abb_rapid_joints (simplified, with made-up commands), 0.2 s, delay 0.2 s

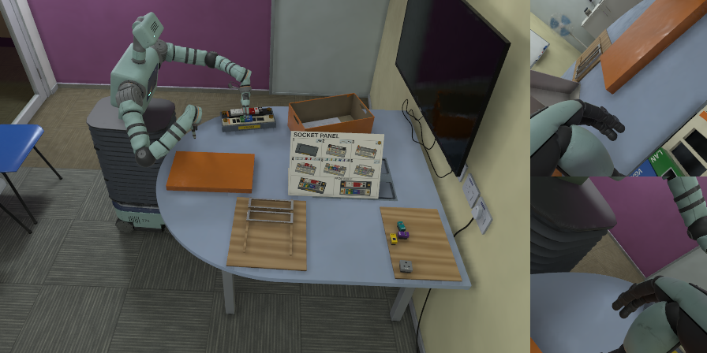R joints 34 59 -5 125 139 -115 -7, 383 -217 131, 0 0 -100, -17 99 0, 53, tips 13 6 104, 20 72 105, 5 72 106. L joints 81 35 -54 73 108 -74 -7, 610 12 101, 1 0 -100, -27 96 -1, 57, tips 13 -5 104, 20 -74 106, 6 -74 105. Torso joints 162. Base. Camera 842 -1880 1419, -5 73 -68, 100 8 2
T_ROB_R: MoveAbsJ [34.1,58.8,-5.3,124.8,139.5,-114.7,-6.5], v10, fine, tool0;
T_ROB_R: g_MoveTo 53.4;
T_ROB_R: Set_thumb [12.7,6.3,104.4];
T_ROB_R: Set_index [19.6,72.3,105.5];
T_ROB_R: Set_middle [5.4,72.2,105.6];
T_ROB_L: MoveAbsJ [81.4,34.9,-54.1,73.2,107.7,-73.9,-6.7], v10, fine, tool0;
T_ROB_L: g_MoveTo 56.8;
T_ROB_L: Set_thumb [12.7,-4.6,104.3];
T_ROB_L: Set_index [19.9,-74.0,105.6];
T_ROB_L: Set_middle [5.5,-74.1,105.3];
Set_torso [162.0];
Set_base [0.0,0.0,0.0];

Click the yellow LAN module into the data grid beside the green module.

T_ROB_R: MoveAbsJ [33.9,58.8,-5.2,124.7,139.5,-114.7,-6.7], v200, fine, tool0;
T_ROB_R: g_MoveTo 53.1;
T_ROB_R: Set_thumb [12.6,6.4,104.4];
T_ROB_R: Set_index [19.6,72.1,105.5];
T_ROB_R: Set_middle [5.4,72.0,105.6];
T_ROB_L: MoveAbsJ [81.4,34.8,-54.1,73.1,107.7,-73.9,-6.6], v200, fine, tool0;
T_ROB_L: g_MoveTo 56.4;
T_ROB_L: Set_thumb [12.8,-4.3,104.3];
T_ROB_L: Set_index [19.9,-74.2,105.6];
T_ROB_L: Set_middle [5.4,-74.0,105.4];
Set_base [-24.5,-77.6,2.4];
